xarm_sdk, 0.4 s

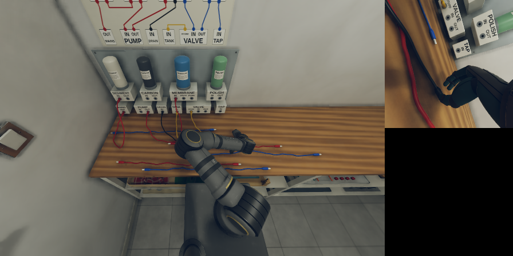R 474 -128 848, 27 -33 -90, 95 23 20, 19, tips 13 25 104, 20 56 105, 6 56 105. Base. Head 0 52. Camera 15 159 1539, 61 0 -79, 0 -100 0
arm.set_servo_cartesian([474.0, -127.6, 848.1, 167.3, 22.1, 99.0])
arm.set_gripper_position(199)
arm.move_thumb(12.9, 24.7, 103.5)
arm.move_index(19.7, 56.4, 105.0)
arm.move_middle(5.6, 56.0, 104.5)
base.move(0.0, 0.0, 0.0)
head.move(0.0, 52.1)

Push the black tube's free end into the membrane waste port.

arm.set_servo_cartesian([472.8, -125.2, 831.1, 167.4, 22.1, 98.8])
arm.set_gripper_position(232)
arm.move_thumb(13.0, 22.3, 104.5)
arm.move_index(19.7, 57.2, 105.0)
arm.move_middle(5.6, 56.6, 105.5)
base.move(0.1, 0.1, 0.0)
